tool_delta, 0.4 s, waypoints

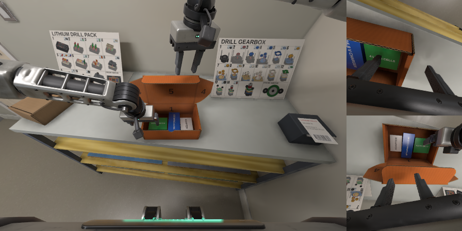R 41 188 351, -11 98 14, -95 -6 -32, 45. L -124 403 297, 0 96 29, -100 0 0, 100. Base. Head 0 50. Camera 1319, 0 77 64, 100 0 0

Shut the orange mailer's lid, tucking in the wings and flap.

R498493502498498497500 L503500485500500500499 E500499
